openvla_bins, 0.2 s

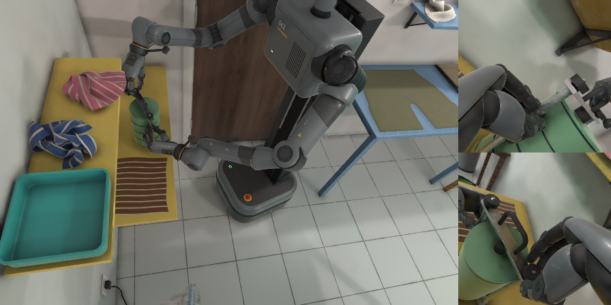R -356 -240 1070, -16 58 80, -43 68 -59, 24, tips 17 26 123, 25 67 124, 6 67 124, -13 41 67. L -300 -96 1086, -47 -77 43, 87 -33 37, 0, tips 17 -42 123, 24 -53 124, 6 -51 124, -13 -55 121. Base. Camera 1026, 14 -56 -82

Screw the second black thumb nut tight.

128 128 128 128 128 128 46 128 130 128 128 126 128 128 126 128 128 128 128 128 128 128 128 128 128 0 127 128 129 128 128 128 128 128 128 128 128 127 128 128 128
